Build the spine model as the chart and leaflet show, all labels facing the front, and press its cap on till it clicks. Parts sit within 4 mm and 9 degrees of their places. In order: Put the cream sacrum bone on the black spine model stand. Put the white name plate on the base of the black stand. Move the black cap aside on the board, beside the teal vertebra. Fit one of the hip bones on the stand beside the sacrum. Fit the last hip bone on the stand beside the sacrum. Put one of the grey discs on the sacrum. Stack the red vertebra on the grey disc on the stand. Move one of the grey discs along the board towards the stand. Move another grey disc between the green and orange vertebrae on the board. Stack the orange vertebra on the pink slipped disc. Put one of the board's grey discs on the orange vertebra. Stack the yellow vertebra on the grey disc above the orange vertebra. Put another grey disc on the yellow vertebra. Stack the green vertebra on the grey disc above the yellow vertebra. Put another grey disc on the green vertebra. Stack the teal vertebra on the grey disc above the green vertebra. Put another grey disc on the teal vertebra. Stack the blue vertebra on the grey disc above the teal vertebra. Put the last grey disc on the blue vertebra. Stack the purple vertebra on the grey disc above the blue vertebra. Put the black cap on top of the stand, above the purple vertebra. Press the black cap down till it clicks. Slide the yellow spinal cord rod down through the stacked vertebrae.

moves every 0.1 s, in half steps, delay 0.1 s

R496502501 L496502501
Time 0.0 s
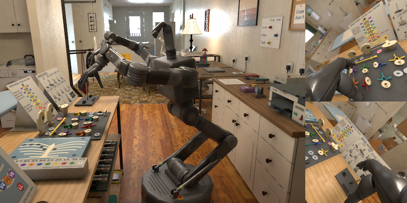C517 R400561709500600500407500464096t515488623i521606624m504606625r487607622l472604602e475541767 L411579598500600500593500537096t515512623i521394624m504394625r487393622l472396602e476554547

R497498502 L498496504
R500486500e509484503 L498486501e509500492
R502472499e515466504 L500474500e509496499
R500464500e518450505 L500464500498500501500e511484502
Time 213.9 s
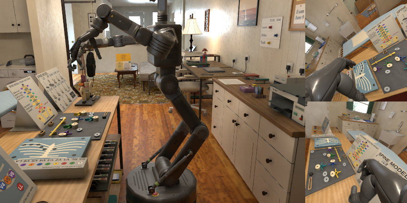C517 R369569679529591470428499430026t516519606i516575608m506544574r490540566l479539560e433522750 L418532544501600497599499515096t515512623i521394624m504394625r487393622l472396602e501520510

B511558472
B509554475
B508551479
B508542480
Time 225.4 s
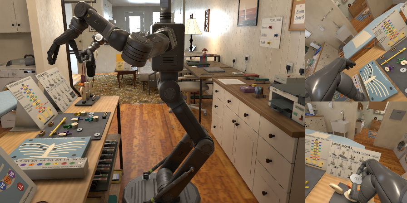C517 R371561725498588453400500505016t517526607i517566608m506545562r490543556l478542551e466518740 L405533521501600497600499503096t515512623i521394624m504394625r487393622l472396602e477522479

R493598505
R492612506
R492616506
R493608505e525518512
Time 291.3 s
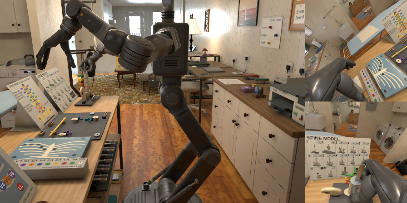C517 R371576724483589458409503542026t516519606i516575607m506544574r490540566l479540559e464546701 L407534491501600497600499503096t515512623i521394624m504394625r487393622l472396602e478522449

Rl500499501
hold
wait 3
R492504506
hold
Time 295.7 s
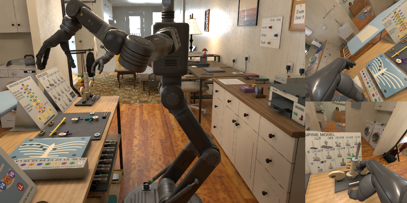C517 R398580706472590466426502567054t515516624i524585626m507585625r490540565l479539559e499560705 L407534491501600497600499503096t515512623i521394624m504394625r487393622l472396602e478522449

R520554379499532498500t500496500i500500499r500500501l500500501
R519556380500532500500t500499500i501500500m500499500
R519556377500530500500t500498500i500499500m500498500e533566438
R521552376499530498500i500498500e524564432
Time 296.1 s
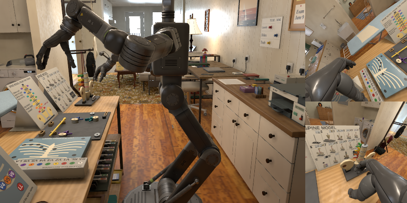C517 R403589684465590474441501581055t515513624i524583625m507583625r490540566l478539560e501575692 L406534491501600496600499503096t515512623i521394624m504394625r487393622l472396602e478522449

R520552379501530497500e518562421
R520552379502530499500e516560414
R520554379502530499500e515554407
R520554379499530498500e515548402
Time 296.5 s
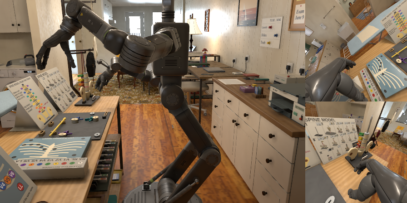C517 R408599658461590483460501592055t515512624i524582625m507581625r490540566l478539560e497588672 L407534491501600497600499503096t515512623i521394624m504394625r487393622l472396602e478522449

R520550381500530500500e516538401
R522552380502528499500e520532399
R520552381502526499500e521524400
R518548390501522497500e522516409
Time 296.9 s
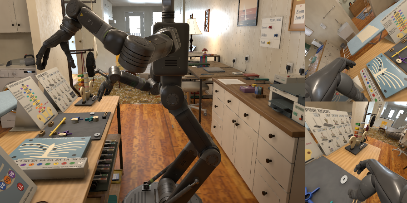C517 R414610630458591493484500599055t515512624i524582625m507581625r490540566l478539560e495595649 L407534491501600497600499503096t515512623i521394624m504394625r487393622l472396602e478522449

R516544401501518497500e524510422
R512536423500514500500
R506526449500510500500
R501516470
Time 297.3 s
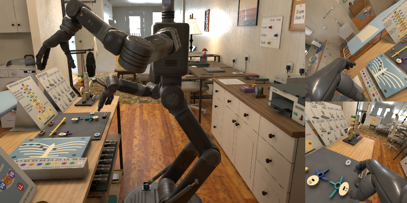C517 R417617613458591498495500600055t515512624i524582625m507581625r490540566l478539560e494596633 L407534490501600497600499503096t515512623i521394624m504394625r487393622l472396602e478522449

R498510487
R498508494500500500500
hold
hold
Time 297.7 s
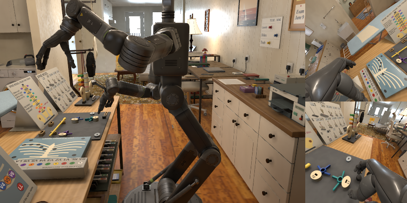C517 R418618611458591498496500600055t515512624i524582625m507581625r490540566l478539560e494596631 L407534491501600497600499503096t515512623i521394624m504394625r487393622l472396602e478522449

hold
hold
R495504503
R495506503
R495506503
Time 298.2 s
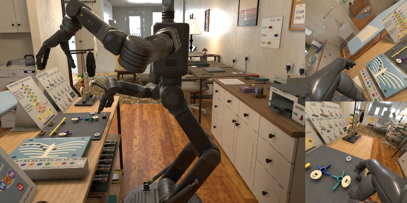C517 R418618611458591498496500600055t515512624i524582625m507581625r490540566l478539560e494596632 L407534491501600497600499503096t515512623i521394624m504394625r487393622l472396602e478522449

hold
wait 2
R491508501
R486516500
R471530501500502500500
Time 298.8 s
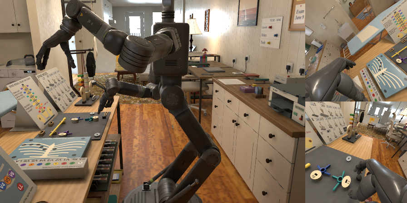C517 R417619611458591498496500600055t515512624i524582625m507581625r490540566l478539560e494596631 L407534491501600497600499503096t515512623i521394624m504394625r487393622l472396602e478522449

R461544500
R466548500
R478544500t500503500i500497500m500497500
R490532502t500505500i500495500m500495500e525504515
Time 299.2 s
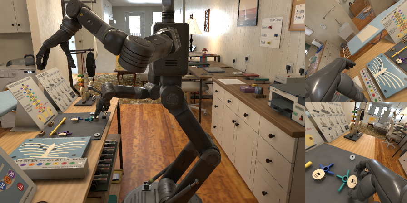C517 R410627611458591499497500600054t515512624i524581625m507581625r490540566l478539560e491595630 L406534491501600497600499503096t515512623i521394624m504394625r487393622l472396602e478522449

R497520502i500495500m500495500
Rt500504500i500495500m500495500
R497508499t500504500i500495500m500495500
Ri500495500m500495500
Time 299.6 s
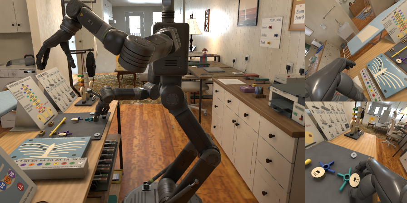C517 R411629611458591499497500600043t515517624i524575625m506575625r490540566l478539560e491595631 L407534491501600497600499503096t515512623i521394624m504394625r487393622l472396602e478522449

Rt500504500i500496500m500495500
Rt500499500i500499500m500501500
Rt500506499i500498500m500498499r500500499l501500499
R496504501t501513498i499496499m500495498r500500497l501500498
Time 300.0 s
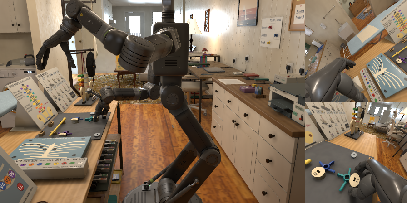C517 R410630611458591499497500600041t515518624i524572625m507573625r490540566l478539560e491595631 L407534491501600497600499503096t515512623i521394624m504394625r487393622l472396602e478522449

R496498501t501522495i499491498m499490497l501500497
R498486504t502525494i499488497m499487496r500500497
R494466516t501521495i499490498m499489497r500500497l501500497
R488448532t501517496r500500497
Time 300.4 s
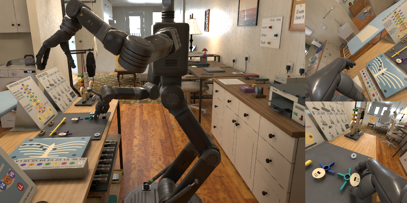C517 R410625612458591499497500600037t515521624i524572625m506572625r490540562l479539556e490595631 L407534491501600497600499503096t515512623i521394624m504394625r487393622l472396602e478522449

R481434560502502499500m500490497r500500497l501501498
R476428585501504497500i499491498r500500497l500500498e500502556
R472426600l500500498e497498566
R471426605r500501497l500500498e494496565
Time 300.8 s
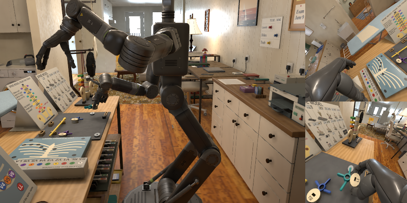C517 R406609628459591499498500600037t515520624i524571625m506572625r491540559l479539554e485594640 L406534491501600497600499503096t515512623i521394624m504394625r487393622l472396602e478522449

R471426603502502499500l500501498e492492562
R471426603502504499500
R471426603r499501499l500501499e487490541
R471426605502504499500e484492523
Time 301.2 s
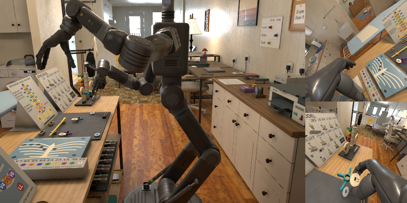C517 R401593650460591500500500600037t515520624i524571625m506572625r490541557l479540552e478591650 L407534491501600497600499503096t515512623i521394624m504394625r487393622l472396602e478522449

R473426604502504499500t501519496m500490497r499501499l500501499e479490515
R471426603500504500500r500502499e471484515
R471426605500504500500t502522495i498490498m500488497e463478521
R471426605502504499500t502524494i498488497m500487496l500501500e459472529
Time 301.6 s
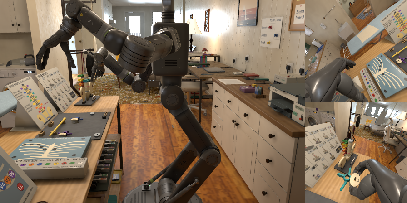C517 R396576672460592500502501600037t515520624i524571625m506572625r490543556l478541551e467586652 L407534491501600497600499503096t515512623i521394624m504394625r487393622l472396602e478522449

R471426605502504499500t502526493e453468523
R471424605502504499500e446460513
R471426603500504500500e441454502
R472428600500504500500e439446503
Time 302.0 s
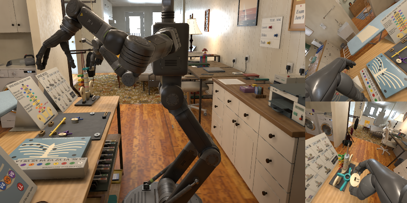C517 R391559694461592501505500600036t515521624i524571625m506572625r490543556l478542551e453576654 L406534491501600497600499503096t515512623i521394624m504394625r487393622l472396602e478522449

R473436591e446446510
R477446579502504499500e456450511
R482462559e471464511
R486474539e482476505
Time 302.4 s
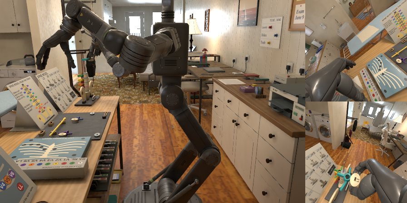C517 R387547710462592502506501600036t515521624i524571625m506572625r490543556l478542551e441563655 L406534491501600497600499503096t515512623i521394624m504394625r487393622l472396602e478522449

R489488522t501522495i499490498m500488497e492490498
R492496510t501517496i499492498m500490497e498498494
R493500505e503504498
Rt501518496
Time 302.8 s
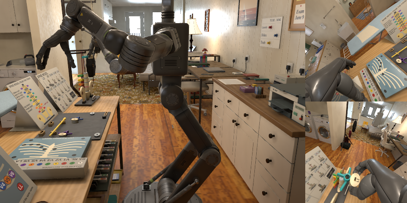C517 R386545713462592502507500600037t515520624i524571625m506572625r490543556l478542551e438560653 L406534491501600497600499503096t515512623i521394624m504394625r487393622l472396602e478522449

hold
R495504503
hold
hold
R495502503
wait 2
R490502507
R483502514
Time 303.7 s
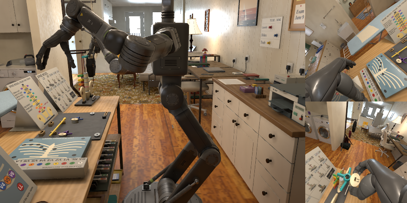C517 R385545714462592503507500600037t515520624i524571625m506572625r490543556l478542551e438560653 L407534491501600497600499503096t515512623i521394624m504394625r487393622l472396602e478522449

R467506526
R452508536500502500500
R442508543500504500500
R441508545t501521495i499491498m500489496
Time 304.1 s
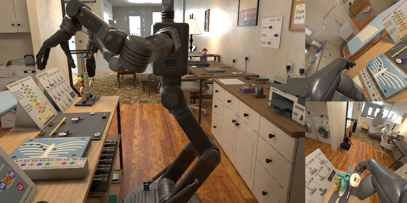C517 R376546721462593503508500600037t515520624i524571625m506572625r490543556l478542551e436555657 L406534491501600497600499503096t515512623i521394624m504394625r487393622l472396602e478522449

R452506536t502523494i498489498m500488496
R465504524t502526493i498488497m500487495
R479502515501502502500
R487504509t501518496i499492498m500491497
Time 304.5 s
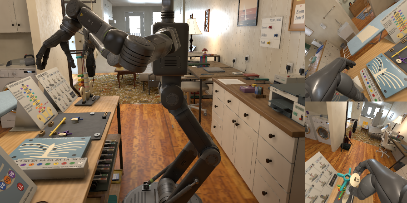C517 R371546725462592503509500600036t515520624i523571625m506572625r490543556l478542551e434549660 L406534491501600497600499503096t515512623i521394624m504394625r487393622l472396602e479522449

R491508504
R492514503
R492524503
R492530503
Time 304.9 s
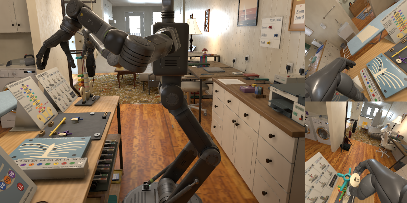C517 R371549725462592504509500600037t515520624i524571625m506572625r490543556l478542551e434551660 L407534491501600497600499503096t515512623i521394624m504394625r487393622l472396602e479522449

R492526503
R493514505
R494508502
hold
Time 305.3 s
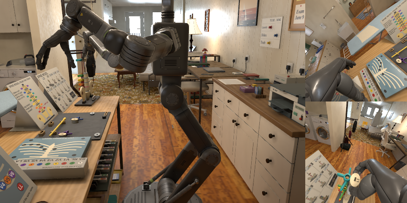C517 R371552725462592504509500600037t515520624i524571625m506572625r490543556l478542551e435553659 L406534491501600497600499503096t515512623i521394624m504394625r487393622l472396602e478522449

hold
hold
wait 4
R492508503
R493516505
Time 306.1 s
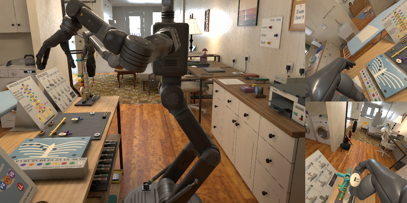C517 R371552725462592504509499600037t515520624i524571625m506572625r490543556l478542551e435553659 L407534491501600497600499503096t515512623i521394624m504394625r487393622l472396602e478522449

R493536505
R493556505
R492572503
R493576505
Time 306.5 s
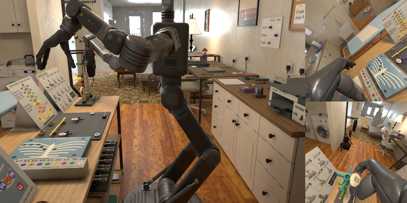C517 R371565725462592504509500600037t515520624i524571625m506572625r490543556l478542551e438558658 L407534491501600497600499503096t515512623i521394624m504394625r487393622l472396602e478522449

R493564505
R492546503
R494526502
R494514502
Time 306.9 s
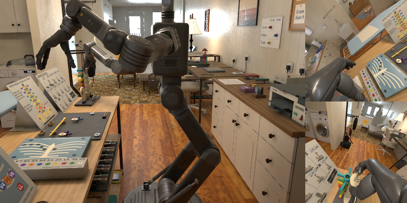C517 R371572725462592504509500600037t515520624i524571625m506572625r490543556l478542551e441562657 L406534491501600497600499503096t515512623i521394624m504394625r487393622l472396602e478522449

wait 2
R492504503
hold
Rm500494498
Rt500513499i498498501
Rt500499502i499511503m499477484r500500501
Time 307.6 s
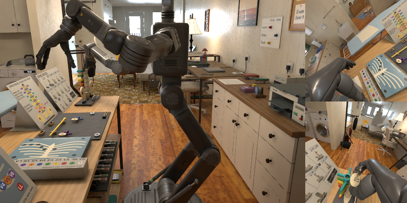C517 R371573725462592504509500600037t515520624i523572625m506573625r490543556l478542551e441563657 L406534491501600497600499503096t515512623i521394624m504394625r487393622l472396602e478522449

Rt500484502i497524501m499470467r500497503l501498502
Rt500473499i495528498m500472455r500499505l501499503
Rt500478498i494520497m500478460r500498508l501498507
Rt500484498i495510498m501497479
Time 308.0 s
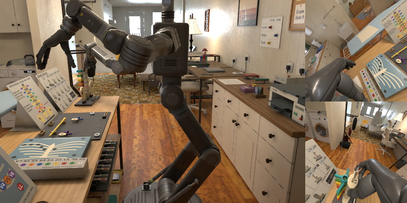C517 R371573726461592504509500600060t515497625i518599625m506544583r490541561l479540554e441563657 L407534491501600496600499503096t515512623i521394624m504394625r487393622l472396602e478522449

Rt500491498i497505499m501500492r500499505
Ri499504499l500500502
hold
Rl500499501
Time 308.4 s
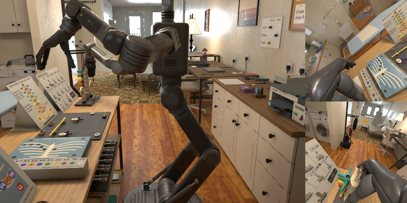C517 R371573725462592504509499600071t515488623i516605624m506544575r490540566l479540559e441563657 L406534491501600497600499503096t515512623i521394624m504394625r487393622l472396602e479522449

hold
hold
hold
hold
R495496503
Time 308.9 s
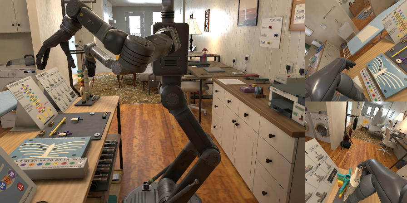C517 R371573725462592504509500600072t515488623i516605624m507544575r490540566l479539559e441563657 L406534491501600497600499503096t515512623i521394624m504394625r487393622l472396602e478522449

R502490503
R525484497
R549488486499498498500t500502501i499497501
R558502457500490500500t500508501i499492501e557570484
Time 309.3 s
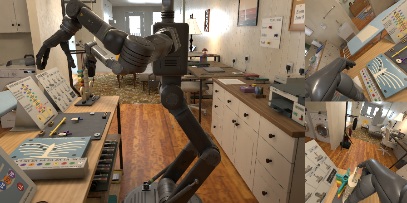C517 R377569724462592504509500600072t515488623i515605624m507544575r490540566l479539559e443566655 L406534491501600497600499503096t515512623i521394624m504394625r487393622l472396602e478522449

R554520426500480500500t500512501i499488501e587588496
R540536399500472500500t500514501i500488500e601588498
R531542386498468501500i500488492e605578500
R524546381498466501500i501487485e606568502
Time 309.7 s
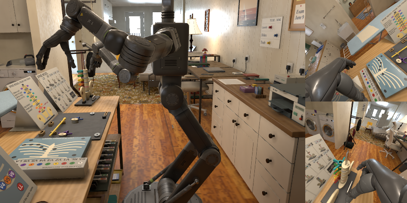C517 R387573707461592499494499600051t515502627i515591625m507544575r490540566l479539559e460581654 L407534491501600497600499503096t515512623i521394624m504394625r487393622l472396602e478522449

R524546381497466499500t500500497i501488483e607558506
R524548381496464501500t500504493i501492489e606548502
R526546382497462502500t501510486i501497496e607538511
R526548380496462501500t500511484i500498500e604534503
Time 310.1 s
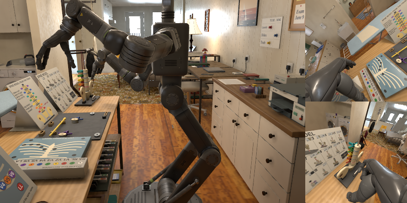C517 R394583678461591487466499594036t516509619i516576607m507544575r490540566l479539559e478590655 L406534491501600497600499503096t515512623i521394624m504394625r487393622l472396602e478522449

R524546381497462499500t500509488i500499500e598526500
R524548381496460501500t499501503i500495499m500500499r500500499e596518509
R524548381497458502500t500497502i500500499r500500501e596516504
R526548382496460501500t500499499i500499500r500500501e589514492
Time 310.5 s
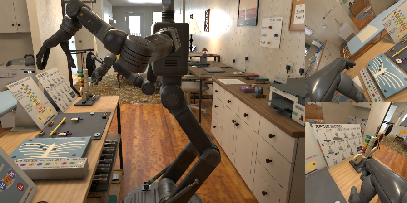C517 R400592652466591476441499580029t516515613i517573607m507544574r490540566l479539559e491594654 L407534491501600497600499503096t515512623i521394624m504394625r487393622l472396602e478522449

R524546381496460501500t501507494i501496499m500500499r500500499l500501499e583510486
R524546381497460502500t501514494i502490497m500500497r500500497l501500497e576504504
R526546382497460502500t500499498i500502500m500500501r500501500l500500501e568502514
R527546384496460501500t500499499i499504501r500500501l500500501e557498516
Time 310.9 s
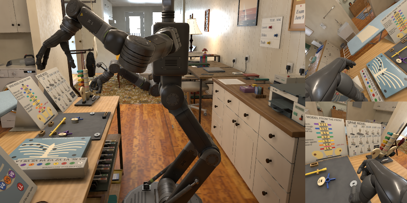C517 R406600629472590467422499563017t516524606i518567605m507544572r490540564l479539558e500595653 L407534490501600497600499503096t515512623i521394624m504394625r487393622l472396602e478522449

R526548382497460499500t500495500i499508502e551498503
R526546382497462499500i499503501e546500492
R524546381496464501500t500499500e537502494
R524546381496464501500e518500509
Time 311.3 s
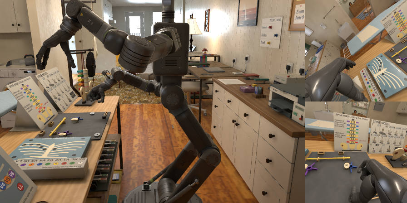C517 R413608603483590459408500539026t516519606i516575607m507544575r490540566l478539559e502595651 L407534491501600497600499503096t515512623i521394624m504394625r487393622l472396602e478522449

R524548381497464499500e511500502
R526548382498466501500e498500501
R526546382498468501500e491500497
R523542396497472499500e482498498
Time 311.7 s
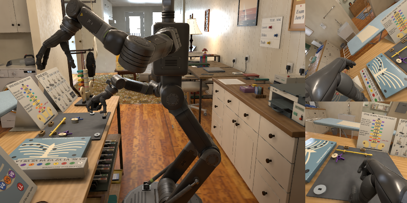C517 R419617577493589455401500514026t516519606i516575607m507544575r490540566l478539559e496595649 L407534491501600497600499503096t515512623i521394624m504394625r487393622l472396602e478522449

R519534411497476499500e489500491
R512528436499484498500e504502485
R508520458500490500500
R502512479500494500500
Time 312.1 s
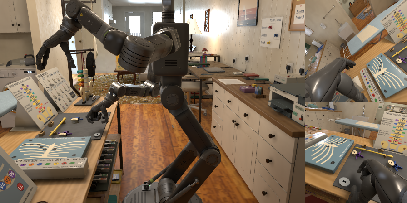C517 R424623560501588453400501500026t516519606i516575607m507544575r490540566l478539559e490595645 L406534491501600497600499503096t515512623i521394624m504394625r487393622l472396602e478522449

R500508490
R496506498
hold
hold
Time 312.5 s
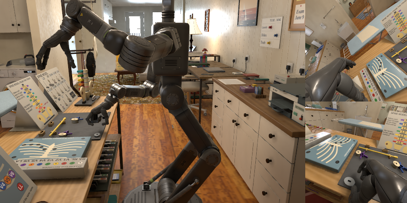C517 R424624558502588453400500498026t516519606i516575607m507544575r490540566l478539559e490595644 L407534491501600497600499503096t515512623i521394624m504394625r487393622l472396602e478522449

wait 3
R498506501
hold
hold
R498506501
hold
hold
R498510497500498500500
R497516492
R495530482498496501500
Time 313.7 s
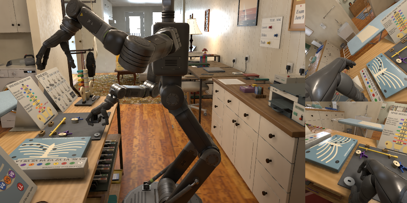C517 R425625557502588453400501497026t516519606i516575607m507544575r490540566l478539559e490595644 L407534491501600497600499503096t515512623i521394624m504394625r487393622l472396602e478522449

R493546473498496501500
R495550472
R497544478500498500500t500503500i500497500
R498532490t501505500i501495500
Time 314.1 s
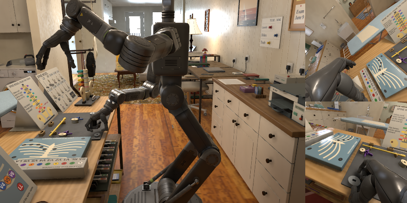C517 R424633552502588453400500495026t516519606i516575607m507544575r490540566l478539559e490595640 L406534491501600497600499503096t515512623i521394624m504394625r487393622l472396602e478522449

R496520498
Ri501495500
Rt500501500i500495500
R498506501t500501500i500495500
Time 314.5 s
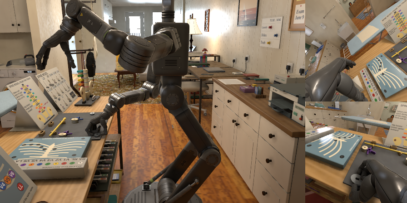C517 R424636551502588453400500495018t517524606i517569607m507544575r490540566l478539559e490595639 L407534491501600497600499503096t515512623i521394624m504394625r487393622l472396602e478522449

R498506501t500503500i500495500
Rt500499500i500499500
Rt500502499i500498499m500500498r500500499l500500499
R498504501t500504498i501496497m500500497r500500497l501500497
R498498501i501496498m500500497
